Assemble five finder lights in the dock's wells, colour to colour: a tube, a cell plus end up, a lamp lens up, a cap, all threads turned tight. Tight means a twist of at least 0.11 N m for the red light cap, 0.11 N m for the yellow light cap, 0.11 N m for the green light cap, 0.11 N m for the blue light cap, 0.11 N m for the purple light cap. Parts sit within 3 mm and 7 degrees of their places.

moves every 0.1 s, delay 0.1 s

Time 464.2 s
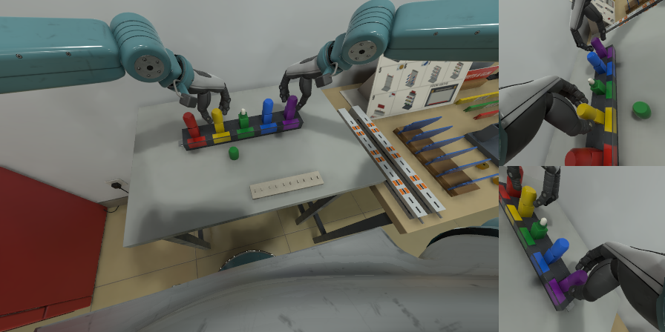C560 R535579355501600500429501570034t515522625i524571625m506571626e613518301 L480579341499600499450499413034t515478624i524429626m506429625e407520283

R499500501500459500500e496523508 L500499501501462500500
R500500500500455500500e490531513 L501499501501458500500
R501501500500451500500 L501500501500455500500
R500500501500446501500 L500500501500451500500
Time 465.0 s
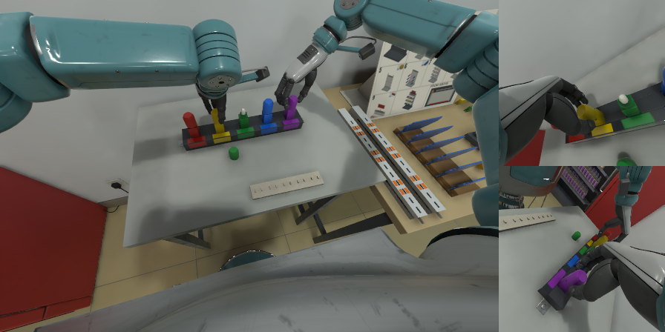C560 R535579356499600500411499455034t515522625i524571625m506571626e597531314 L480579342500600500558500419034t515478624i524429626m506429625e429520291

hold
R500500500
hold
Rt500503500i500498500m500497500 Lt500497500i500504499m500502500
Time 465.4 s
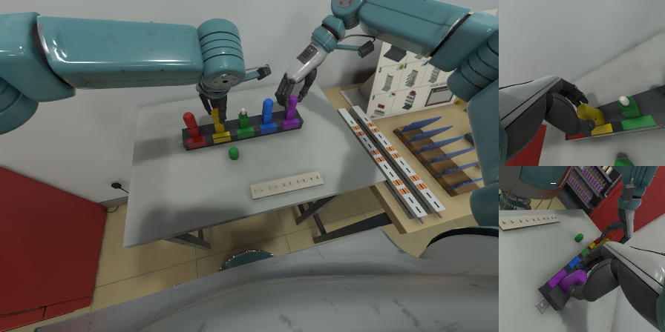C560 R535579356500600500411500455034t515522625i524571625m506571626e597531314 L480579342500600500558500419034t515478624i524429626m506429625e429520291

R501500501t500506500i500495500m500494500 L500500500500501500500t500495500i500506499m500505500
R501500501501501499500i500495500m500494500 Lt500495500
Rt500505500i500495500m500494500 L499500500501501500500t500496500i500504500m500505500
Rt501503499i499499500m500497499 Lt500501500i500499500m500505500
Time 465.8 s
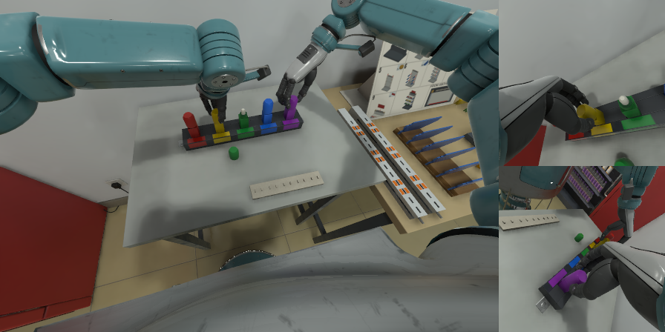C560 R535579356501600501410501456025t515526625i524567626m507567626e598531314 L480579342500600500558500418025t515474624i524434625m506433625e428520291

R500500500500502500500t501512496i499495498m500494497 L500500500500501500500t500497499i499500500m500501499
R500501500500504500500t502521493i499491497m499490495 L500500500499503500500t501487497i499504499m500504498
R500500500500510500500t502524492i499489497m499489495 L500500500500511500500t502482495i499507498m500506497
R500500500500519500500 L500500500500520500500t501487497i499506499m500506498
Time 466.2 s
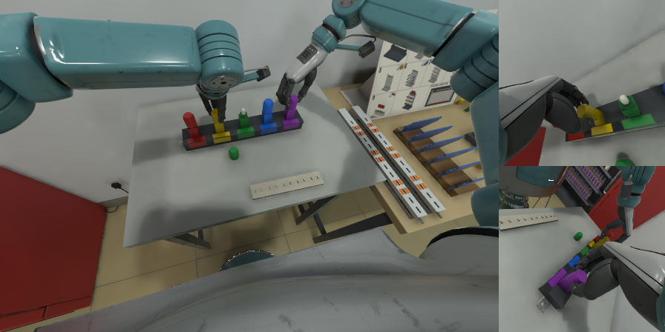C560 R535579356501600501408501460022t515528624i524566625m506565625e599531313 L480579342500600500554500416023t515472624i524434625m506434625e426520290

R501500500500533500500m500489496e525494484 L500500500500534500500t501486496i499507498m500507497e470496490
R501500500500544500500 L500500500500546500500
R500500500500548500500 L499500499500552500500t501484495i499509498m500509497
R500500500500547500500 L499500500499551500500t501480494i499510497m500510496
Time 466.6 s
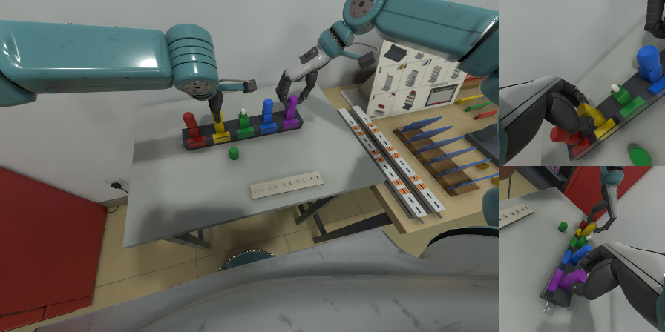C560 R535579356501600500400501510022t515529624i525565625m506566625e610528305 L480579342500600500504500400022t516471624i524434625m506434625e413521286

R500500499500544500500e514489487 L500500500500548500500t501479493i499511497m499511496e476502487
R500500499500541500500 L500500500500545499500
R500500499500540500500 L500500500500543499500i498511497
R500500500500540500500e497501503 L500500501500542500500
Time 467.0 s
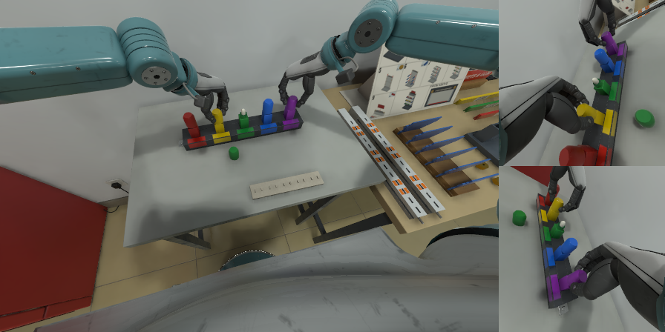C560 R535579356501600499429502571022t515529624i525565625m506566625e614525302 L480580342500600500434500425021t516471624i524435625m506435625e405524282

R500500501501540500500 L500500501500543500500
R500500501500542500500 L500500501500546500500e515533510
R500500501500546500500 L500500500500551500500
R500500501500546500500 L500501499500550500500
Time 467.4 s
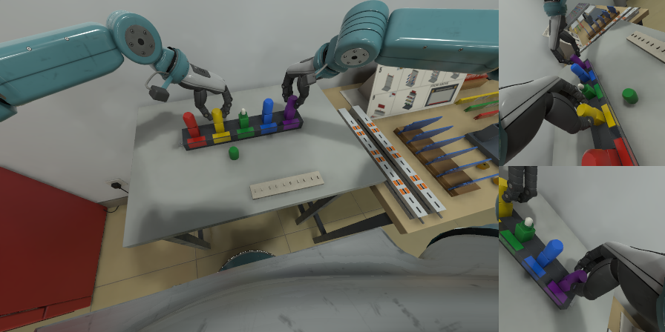C560 R535579356501600499482501598022t513529624i525565625m507566626e608524307 L480579342500600500402500481021t516471624i524435625m505435625e411535286

R501500500501541500500 L501500500500543500500
R501500500500537500500t507522493m499486494e471494517 L500500500500536501500
R501500500500535500500 L500500500501534501500
R501500500500527499500t511521493e477493511 L500500500501527501500
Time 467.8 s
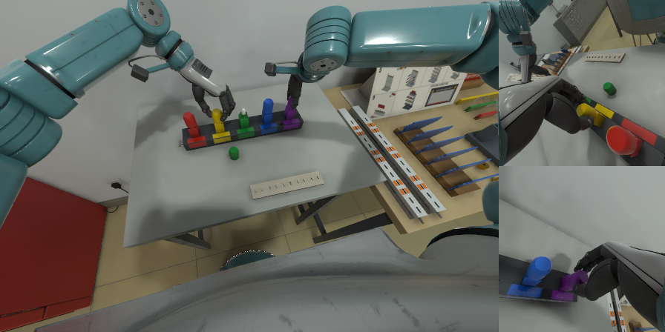C560 R535579356500600499531501595021t509529623i525564625m507567626e597523314 L480579342500600499405500530021t516471624i524434625m505435625e428536291

R501500500500514499500 L500500500500514501500
Rt514521493 Lt498479493
L500500500
Rt515522493i497492497
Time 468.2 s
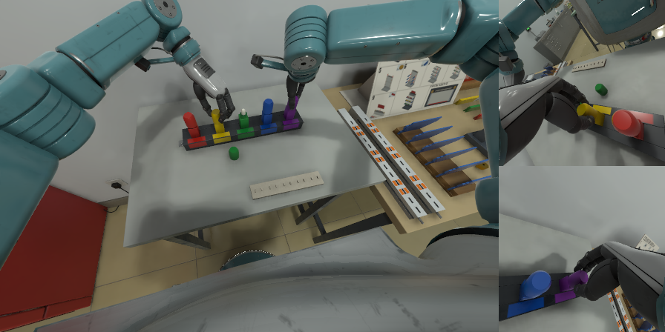C560 R535579356500600500547500588020t508530623i525563625m507566626e593522315 L480580342499600500412500547021t518471624i523434625m505436625e434535293

Lt497484495i499509497m501507497
Rt516522493 L500500500501499500500t499495498i500503499m500502499
Lt500501500i500499500m500499500
Rt517522492 L500500500500499500500t500501500i500499500
Lt500501500i500498500m500498500
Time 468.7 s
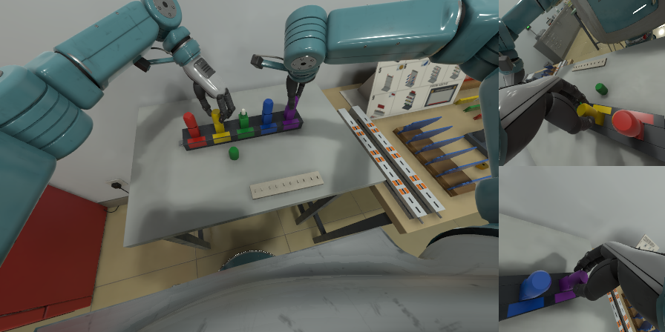C560 R535579356500600500547500588020t509529623i525563625m507566625e593522315 L480580342499600500411499546024t518473624i524433625m505434625e433535293

L500500499500497500500t500502500i500498500m500498500
Rt517523492 L500500499500492500500t500503500i500497500m500496500e486498498
L499500500500480500500i500498500
L500499500500469500500t499502500
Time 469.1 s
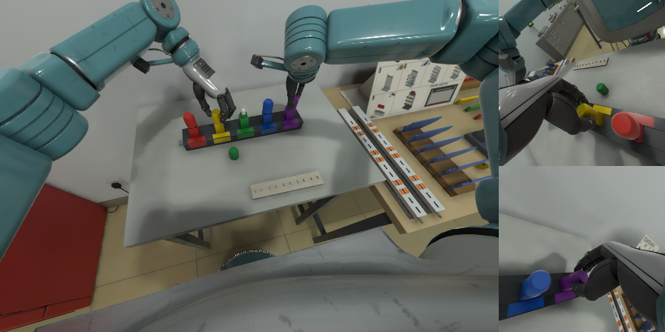C560 R534579356500600499547500588021t511529623i525563625m507566625e593522315 L480580342499600500407499538030t518475624i524430625m505431625e427535291

L500500500500463499500
L501500499500464499500t498501500m501499500e463497486
L501500499500477499500i500499500
hold
